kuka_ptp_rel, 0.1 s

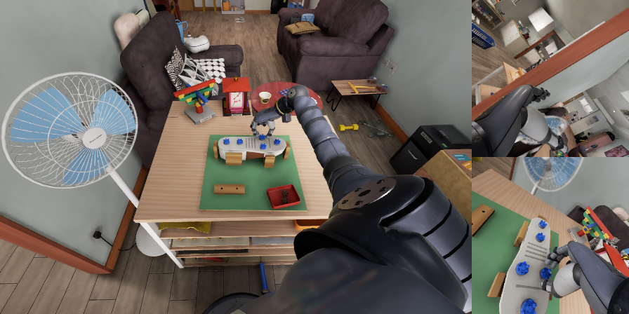R joints 25 43 8 65 65 -80 -57, 544 -515 898, -1 -1 -100, 82 57 -1, 28, tips 15 25 124, 24 68 125, 6 69 126, -10 40 66, -21 39 59. L joints 18 28 51 119 82 -78 68, 458 419 1293, 52 -84 13, -85 -52 3, 96, tips 15 12 123, 21 -106 124, 4 -106 125, -13 -107 122, -28 -104 102. Torso joints 758. Base. Head -37 49. Camera 112 -48 1467, 53 -40 -75, -60 -80 0

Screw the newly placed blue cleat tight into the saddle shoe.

R: PTP_REL {A1 6.03, A2 -0.05, A3 -3.90, A4 -7.87, A5 0.85, A6 -4.54, A7 -11.38}
L: PTP_REL {A1 -0.02, A2 0.01, A3 0.07, A4 0.07, A5 0.05, A6 -0.03, A7 0.04}
